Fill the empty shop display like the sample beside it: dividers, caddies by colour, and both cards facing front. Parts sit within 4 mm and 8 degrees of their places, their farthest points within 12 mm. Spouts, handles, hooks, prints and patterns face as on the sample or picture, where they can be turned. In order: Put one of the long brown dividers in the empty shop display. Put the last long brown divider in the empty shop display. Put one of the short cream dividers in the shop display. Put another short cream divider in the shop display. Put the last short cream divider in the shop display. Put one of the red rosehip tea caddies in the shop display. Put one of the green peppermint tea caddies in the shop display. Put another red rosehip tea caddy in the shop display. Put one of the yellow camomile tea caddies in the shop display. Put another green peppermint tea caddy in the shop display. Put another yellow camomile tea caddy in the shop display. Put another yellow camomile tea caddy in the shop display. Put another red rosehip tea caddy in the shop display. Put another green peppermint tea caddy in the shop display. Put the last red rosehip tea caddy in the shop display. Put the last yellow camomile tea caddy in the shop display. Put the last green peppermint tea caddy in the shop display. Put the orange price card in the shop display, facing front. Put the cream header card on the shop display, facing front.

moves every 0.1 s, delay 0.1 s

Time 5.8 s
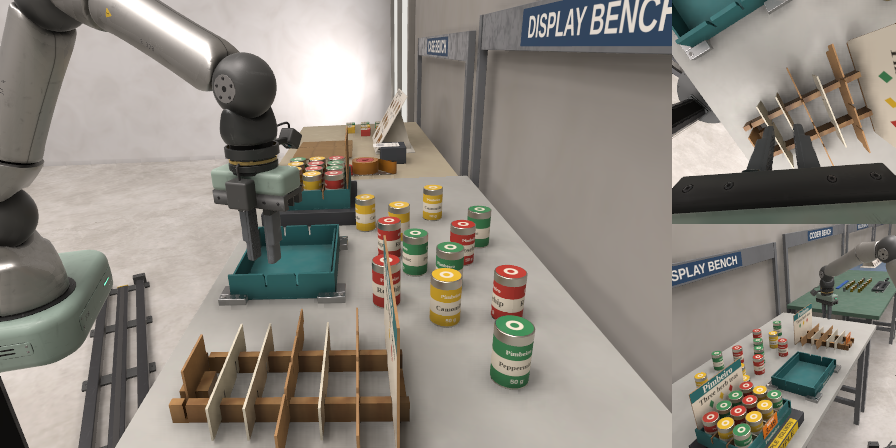C521 R471576390500600500592501462022e398484432

R511523453500483499500
R510521458500484499500
R508518464499487499500
R506512475499491500500
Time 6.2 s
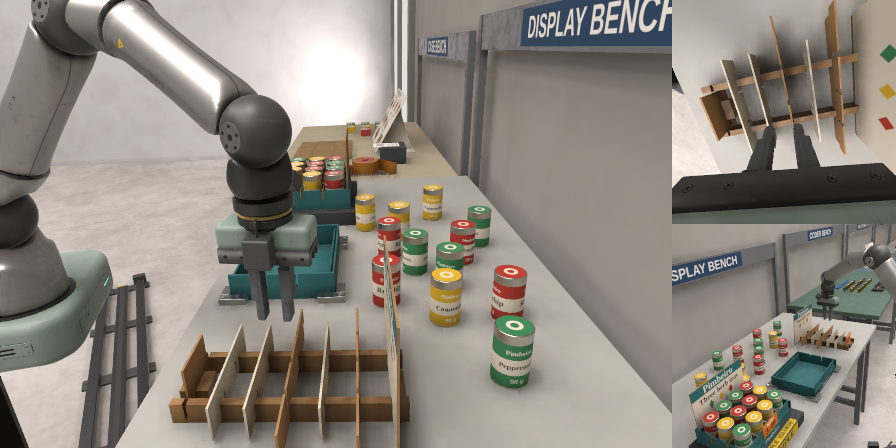C521 R476586370500600501599501487022e410493420

R504507485500495500500
R502503494500498499500
hold
hold
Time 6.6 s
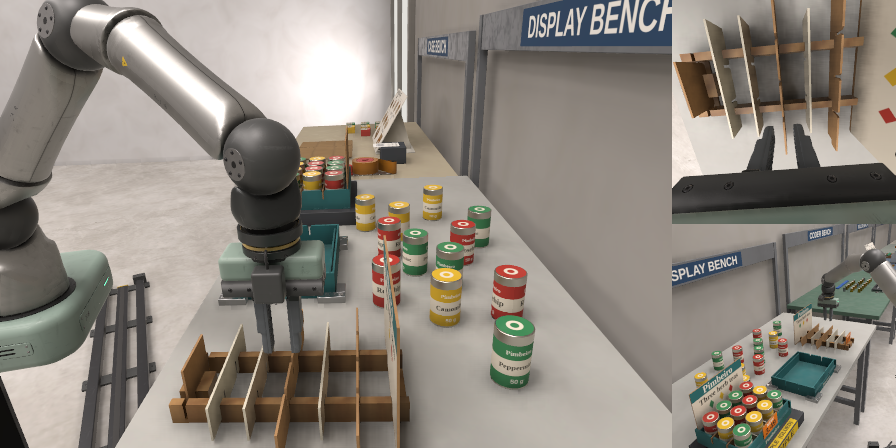C521 R479590362500600500600500496022e414497414

R500500500
R500501500
R500506502
R499513504
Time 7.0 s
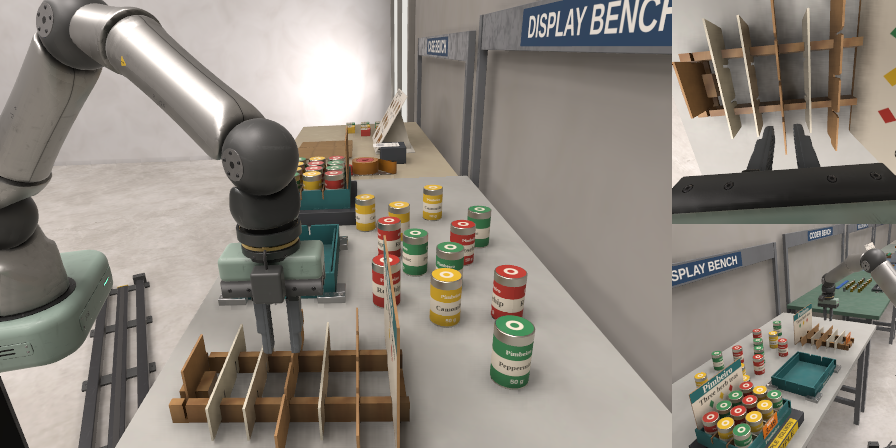C521 R479590362500600500600500496022e413497415

R499524505500500501500e509507503
R499532504e512510502
R500533502e511511499
R499528501
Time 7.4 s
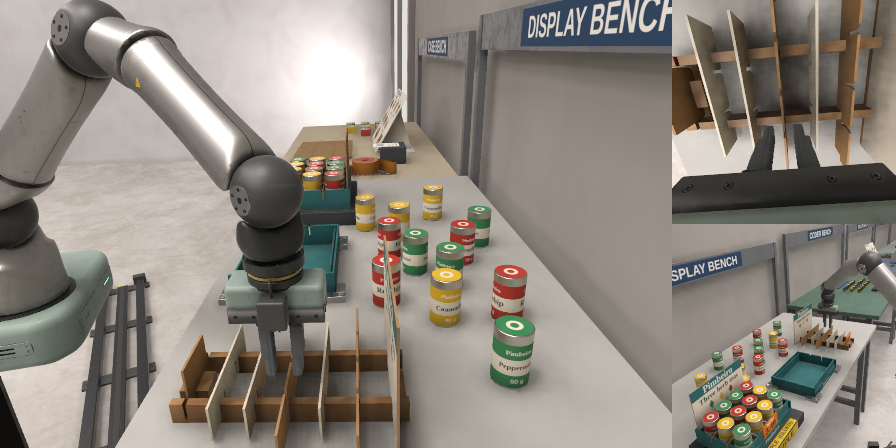C521 R478602364499600500600501496022e417499415

R500519500
R500511500
R500504500
R500501500
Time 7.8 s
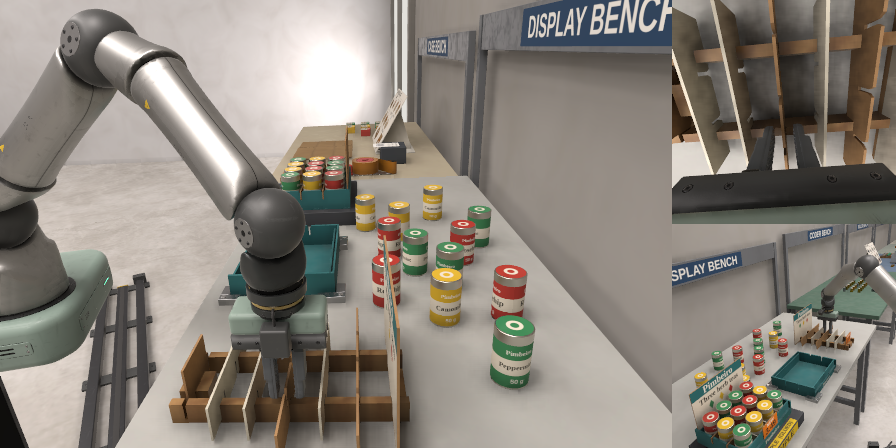C521 R478609364499600500600501496022e420503414

R500500500500500500478
hold
hold
hold
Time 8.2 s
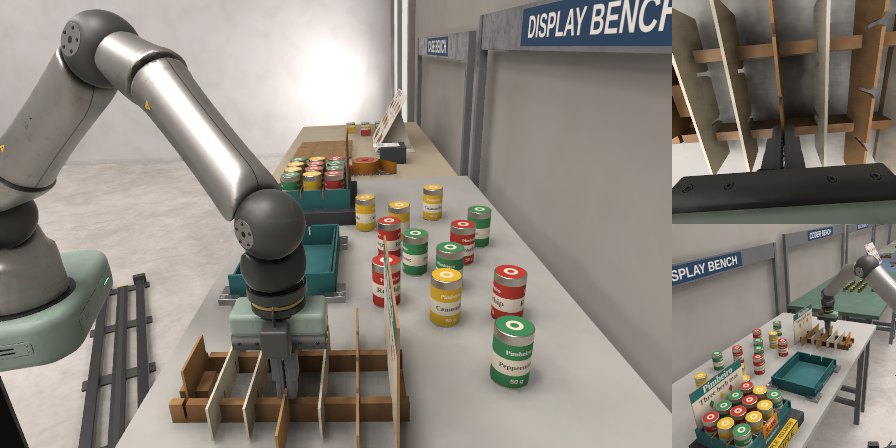C521 R478609364499600500600501496002e420503414

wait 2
R500497500
R500494500
R500486500
R500478501
R499473507
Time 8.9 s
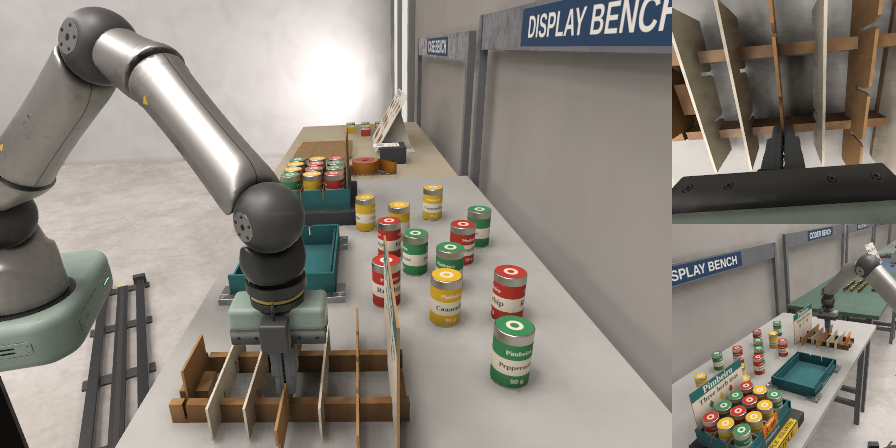C521 R478606364499600500600501496002e419502414

R498471515
R496476527
R494484538500500500500
R493492548e484483528
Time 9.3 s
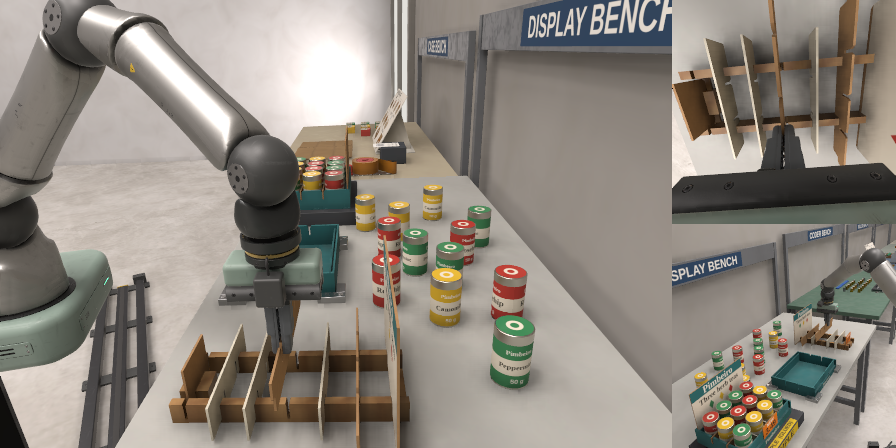C521 R477594371500600500600500496002e413495419

R493497553
R493499555
R492499554
R492499554
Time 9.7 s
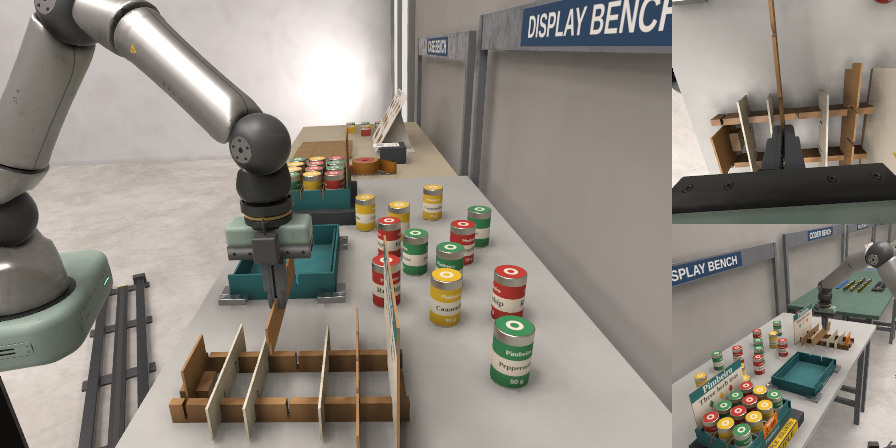C521 R473592393500600500600500496002e405488431

R493500554
R492500554
R492500554
R493499554e487495520
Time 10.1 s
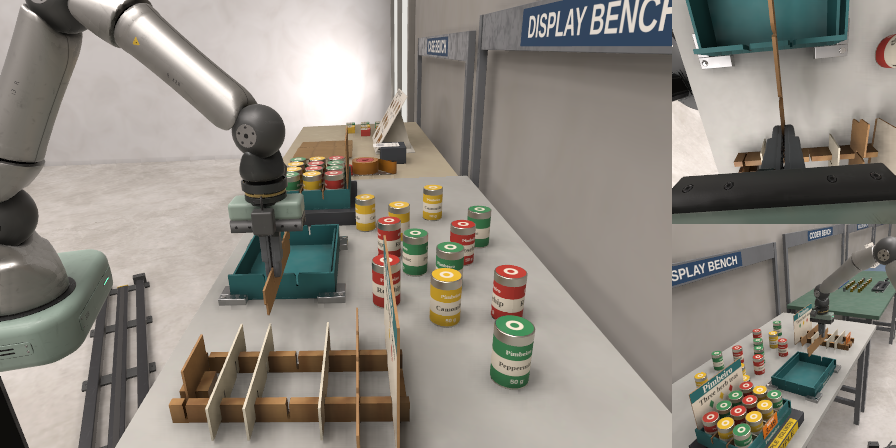C521 R469592417500600500600500496002e397483439

R493499554e488497520
R492500554
R493500553
R494500549
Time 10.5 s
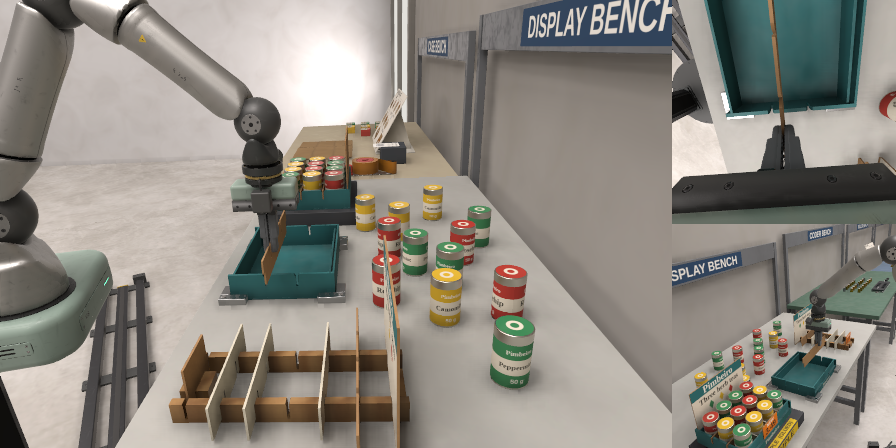C521 R465592441500600500600500496002e391481447

R494500541
R496500528
R498500517
R499500508
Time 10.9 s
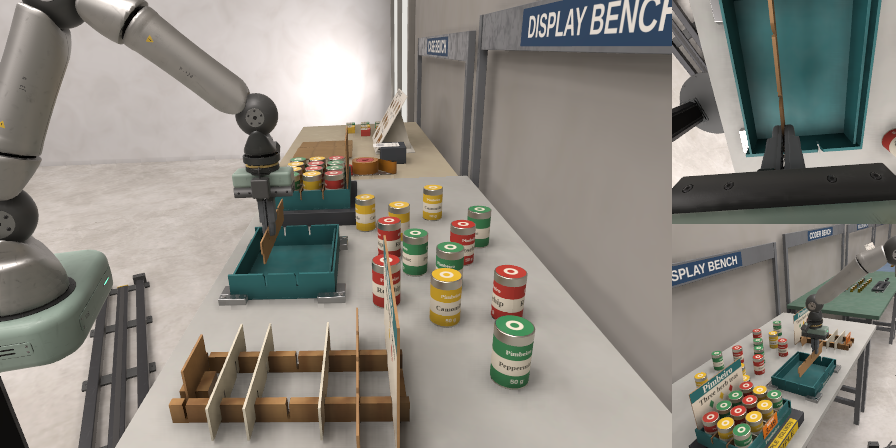C521 R461592459500600500600500496002e388481452

hold
hold
hold
R500501499
R500503499501500500500
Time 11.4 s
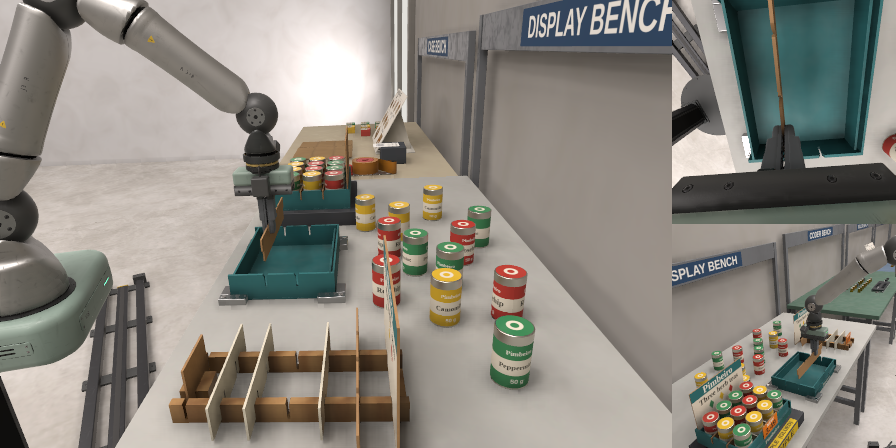C521 R461592461500600500600500496002e388481452

R500505499
R500506499501501499500
R500506499501501499500
R500505499502500500500
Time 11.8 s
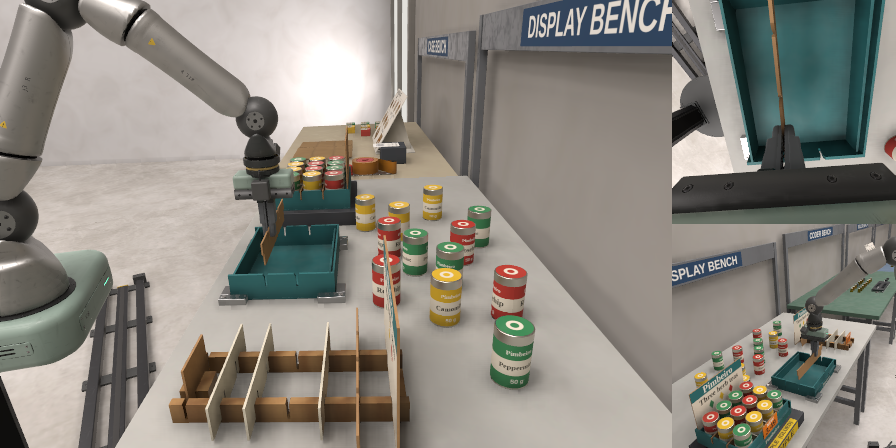C521 R461594460500600501600500495002e389481452

R500505500502500500500
R500505500502500500500
R500505499502500500500
R500505497
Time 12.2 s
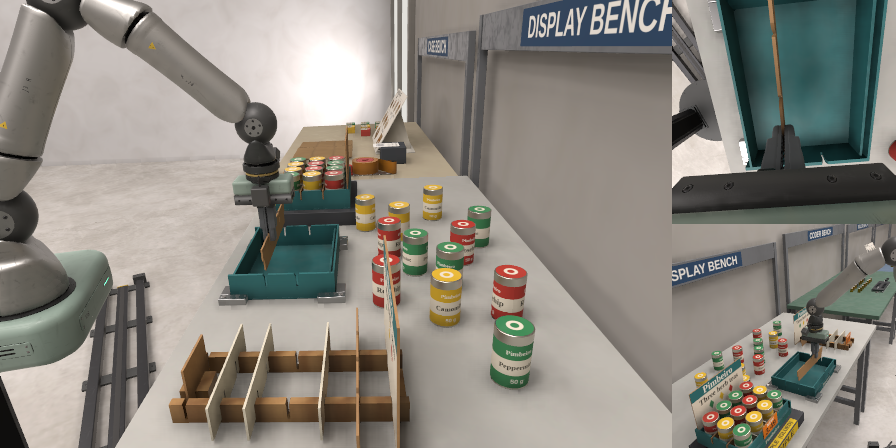C521 R461596460500600504600500495002e390482452

R500504497
R500504498
R500505499
R499505500499500500500
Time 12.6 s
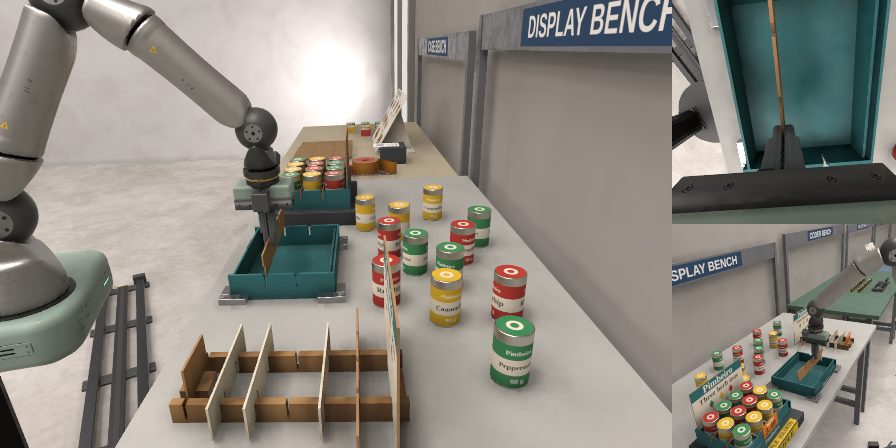C521 R461598459500600505600500495002e391482451

R500505500
R500505501499500500500
R500505501498500500500
R500506501498500500500
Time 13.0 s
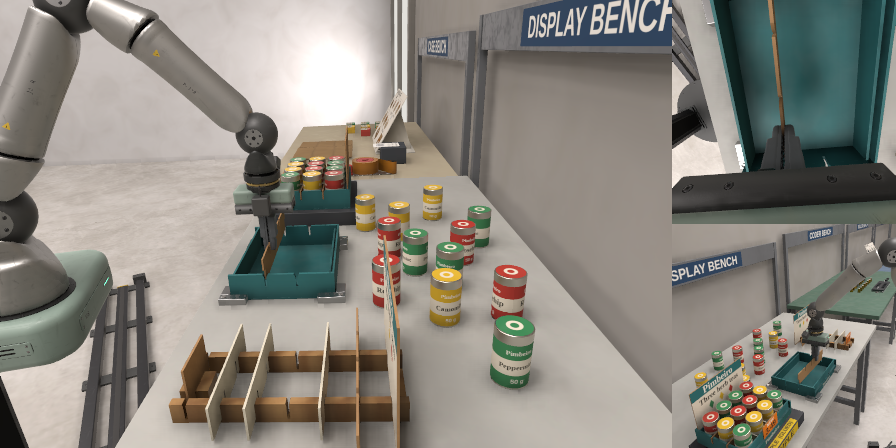C521 R461600459500600504600500495002e392483452

R500506501498500500500
R500505501
R500505501499500500500
R500506500
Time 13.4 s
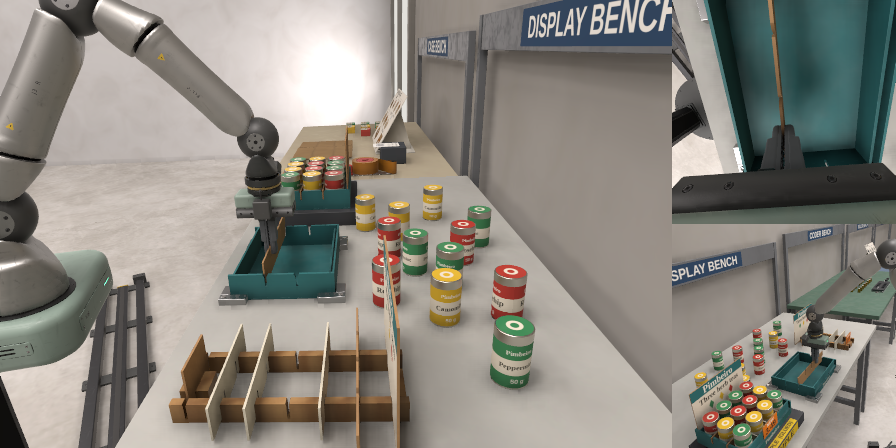C521 R461603460500600501600500495002e393484454

R500506500
R500505500
R500505500e503503505
R500506500
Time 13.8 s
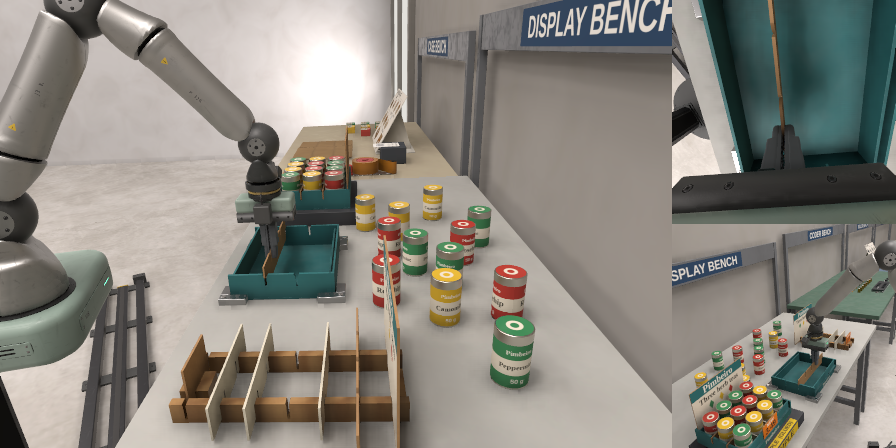C521 R461605460500600500600500495002e395485455

R500506500
R500505500
R500505500
R500506500
